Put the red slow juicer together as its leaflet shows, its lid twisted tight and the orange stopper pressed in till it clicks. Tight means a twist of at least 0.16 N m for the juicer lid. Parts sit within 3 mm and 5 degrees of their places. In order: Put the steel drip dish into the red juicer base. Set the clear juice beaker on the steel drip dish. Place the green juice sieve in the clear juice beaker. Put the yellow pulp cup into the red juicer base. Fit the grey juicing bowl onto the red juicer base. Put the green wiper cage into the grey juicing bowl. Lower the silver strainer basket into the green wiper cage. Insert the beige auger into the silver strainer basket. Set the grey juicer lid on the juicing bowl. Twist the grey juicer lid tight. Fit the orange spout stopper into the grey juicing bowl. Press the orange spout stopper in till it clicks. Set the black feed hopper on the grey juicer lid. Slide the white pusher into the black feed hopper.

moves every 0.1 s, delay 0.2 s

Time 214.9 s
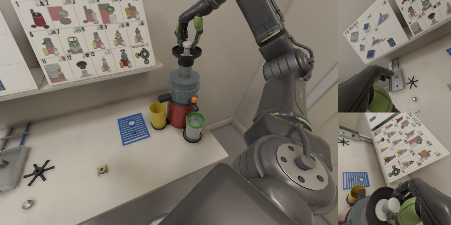C546 R518547388498600502407498537030t515524624i521570626m504569626r487562622l472564609e583545339 L402544275500600500564500424096t515512623i521394624m504394625r487393622l472396602e384522192 E460546

Rt500490500i500510500l500515500
Rt500494500i500506500m500506500r500512500
Rl501504500
Rt501500500m500499500
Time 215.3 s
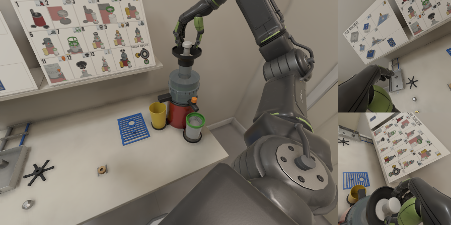C546 R519547388498600502407498537050t514515624i521579626m504580626r487575622l472579609e583545338 L402544275500600500564500424096t515512623i521394624m504394625r487393622l472396602e384522192 E460546

hold
R500495498
R500489498
R499484499e492491504
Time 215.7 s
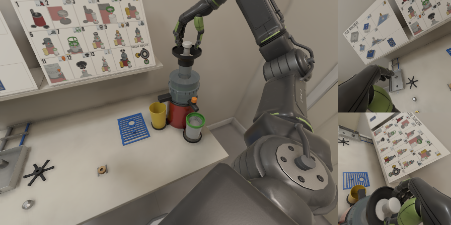C546 R519547388498600502407498537050t515514624i521580626m504579626r487580622l472582609e583545338 L402544275500600500564500424096t515512623i521394624m504394625r487393622l472396602e384522192 E460546

R499481499e491491504
R500484498e493493503
hold
R500498498
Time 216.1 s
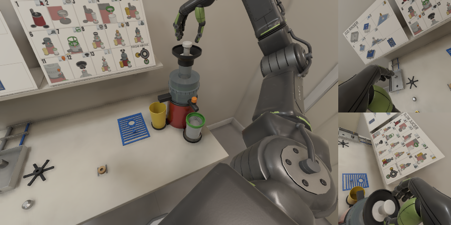C546 R518540388498600502407498537050t515514624i521580626m504579626r487580622l472582609e580543340 L402544275500600500564500424096t515512623i521394624m504394625r487393622l472396602e384522192 E460546

hold
hold
R507494499
R515490499
R525488498
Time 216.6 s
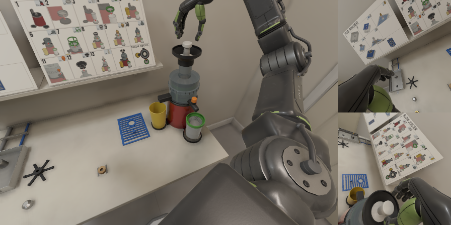C546 R519539388498600502407498537050t515514624i521580626m504579626r487580622l473582609e579542340 L402544275500600500564500424096t515512623i521394624m504394625r487393622l472396602e384522192 E460546

R533488498
R538492499
R541497498
R543501498
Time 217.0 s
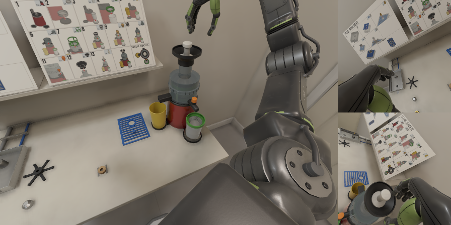C546 R529535389498600502407498537050t515514624i521580626m504579626r487580622l473582609e582541339 L402544275500600500564500424096t515512623i521394624m504394625r487393622l472396602e385522192 E460546

R540502498
R535502498
R529502498
R521501498
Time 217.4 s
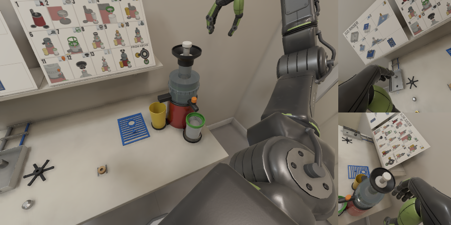C546 R549535389498600502407497537050t515514624i521580626m504579626r487580622l473582609e588542335 L402544275500600500564500424096t515512623i521394624m504394625r487393622l472396602e384522192 E460546

R513501498
R507500498
hold
hold
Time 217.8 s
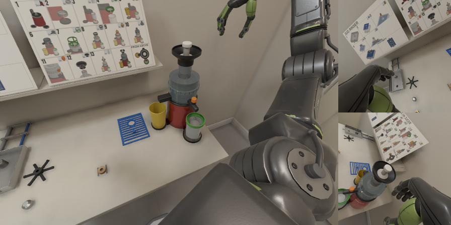C546 R557537389498600502407498537050t515514624i521580626m504579626r487580622l473582609e590543333 L402544275500600500564500424096t515512623i521394624m504394625r487393622l472396602e384522192 E460546

hold
hold
hold
hold
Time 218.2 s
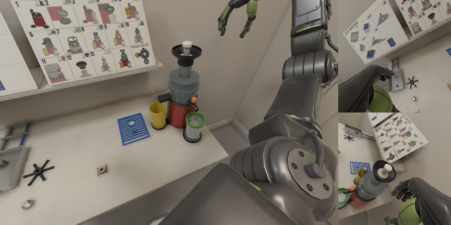C546 R557537389498600502407498537050t515514624i521580626m504579626r487580622l473582609e591543332 L402544275500600500564500424096t515512623i521394624m504394625r487393622l472396602e384522192 E460546

hold
hold
hold
hold
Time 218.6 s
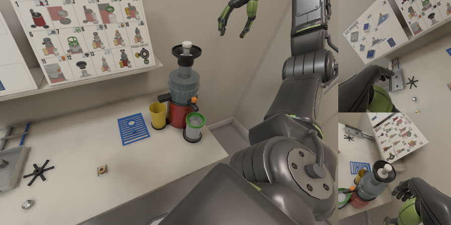C546 R557537389498600502407498537050t515514624i521580626m504579626r487580622l473582609e591543333 L402544275500600500564500424096t515512623i521394624m504394625r487393622l472396602e384522192 E460546

done
